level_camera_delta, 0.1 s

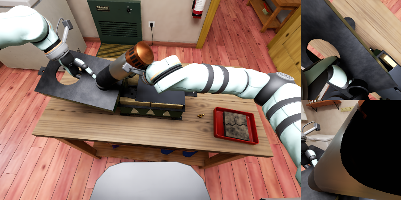R -84 361 317, -70 72 4, 8 3 100, 0, tips 13 35 104, 20 42 106, 5 41 105. L -187 375 324, 88 45 -15, 46 -89 7, 0, tips 6 -40 100, 18 -45 105, 6 -49 107. Base. Camera 600, 0 85 52, 100 0 0

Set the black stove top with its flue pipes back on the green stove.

R502499501500500499500t500503499i499498499m500500500 L503497501498497503501t511478487i498517492m497522487 B500500500
